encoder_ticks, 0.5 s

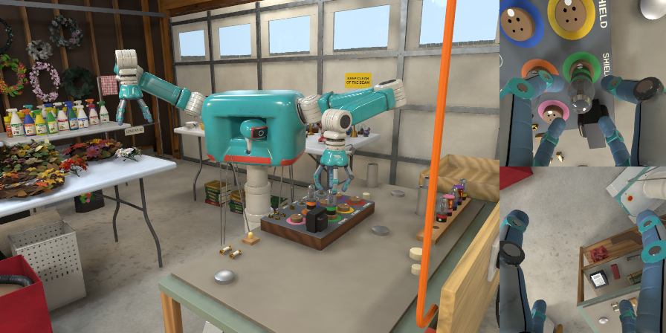R joints 116 76 -89 96 -61 98 134, 438 -310 364, 0 0 -100, 0 100 0, 126, tips 0 -73 123, 72 0 123, 0 72 123, -72 0 123. L joints 76 92 -78 111 -81 76 141, 413 422 158, 4 -2 -100, -28 96 -3, 56, tips 0 33 123, 34 0 122, 0 -36 123, -34 0 123. Torso joints 428. Base. Camera 1529 613 546, -89 -38 -27, -38 92 -4
3371,2912,1033,3145,1353,3166,3574,126,0,-73,123,72,0,123,0,72,123,-72,0,123,2918,3096,1156,3313,1127,2912,3651,56,0,33,123,34,0,122,0,-36,123,-34,0,123,428,0,0,2048

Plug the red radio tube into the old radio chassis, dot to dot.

3371,2913,1033,3145,1353,3166,3573,126,0,-73,123,72,0,123,0,72,123,-72,0,123,2908,3237,1211,3275,1202,2988,3026,56,0,34,123,34,0,123,0,-35,123,-35,0,123,428,0,0,2048
